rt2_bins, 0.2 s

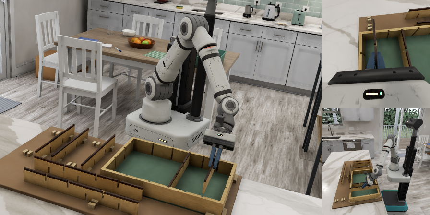R 462 472 131, 67 14 -73, 20 -98 0, 5. Base. Camera 1666 880 835, -82 -44 -38, -50 86 11

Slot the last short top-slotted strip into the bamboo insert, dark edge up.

0 128 128 125 128 128 128 255 128 128 128
